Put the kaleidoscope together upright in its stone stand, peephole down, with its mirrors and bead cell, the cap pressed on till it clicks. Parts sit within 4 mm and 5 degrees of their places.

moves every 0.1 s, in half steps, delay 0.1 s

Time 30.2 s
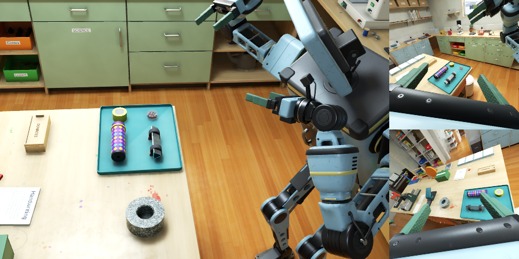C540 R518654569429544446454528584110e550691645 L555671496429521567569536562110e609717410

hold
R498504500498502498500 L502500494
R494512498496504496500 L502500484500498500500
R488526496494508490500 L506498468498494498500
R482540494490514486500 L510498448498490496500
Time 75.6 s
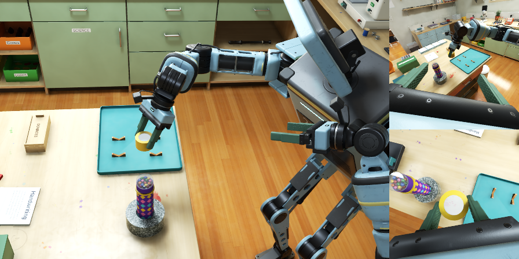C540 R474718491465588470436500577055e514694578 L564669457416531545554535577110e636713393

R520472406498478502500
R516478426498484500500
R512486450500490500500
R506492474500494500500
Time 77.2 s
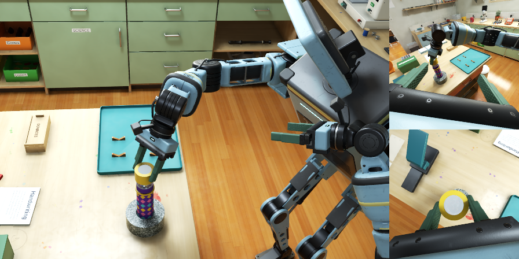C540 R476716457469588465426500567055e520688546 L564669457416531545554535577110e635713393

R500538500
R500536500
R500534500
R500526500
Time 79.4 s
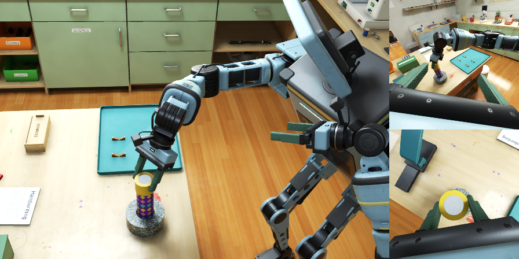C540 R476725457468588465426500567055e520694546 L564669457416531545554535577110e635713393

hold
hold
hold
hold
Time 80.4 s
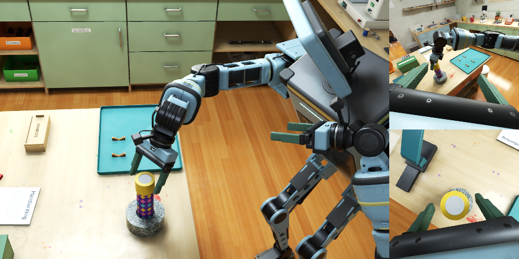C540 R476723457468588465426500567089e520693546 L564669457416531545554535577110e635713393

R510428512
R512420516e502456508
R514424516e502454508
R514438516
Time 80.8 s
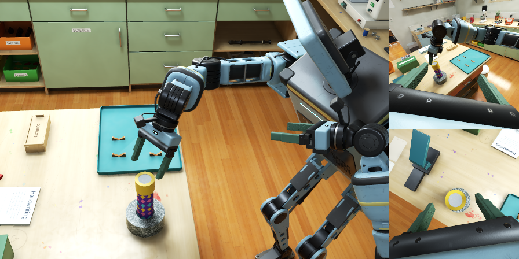C540 R479706460468588465426500567089e520683548 L564669457416531545554535577110e636713393

R510460512
R506474506
R502490502
hold
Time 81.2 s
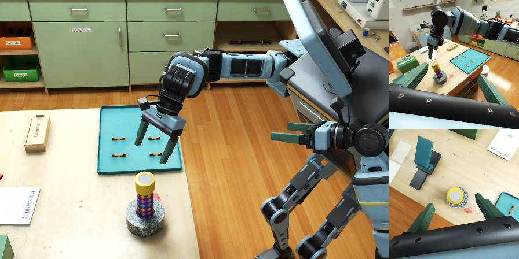C540 R480698462468588465426500567089e520680549 L564669457416531545554535577110e636713393

R500500498
hold
hold
hold
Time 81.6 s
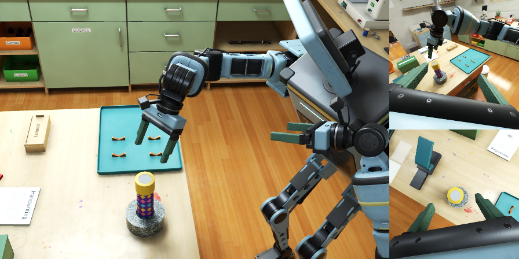C540 R480698462468588465426500567089e521680548 L564669457416531545554535577110e636713393

hold
hold
hold
hold
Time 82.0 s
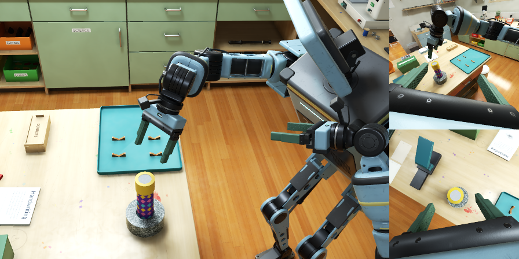C540 R480698462468588465426500567089e521680548 L564669457416531545554535577110e636713393

hold
hold
hold
hold
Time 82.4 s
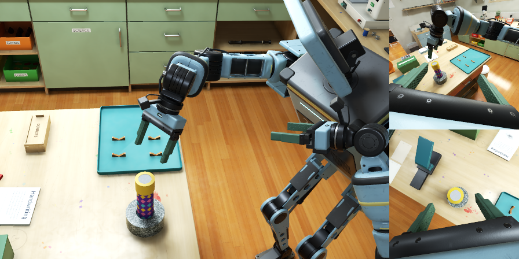C540 R480698462468588465426500567089e521680548 L564669457416531545554535577110e636713393

done
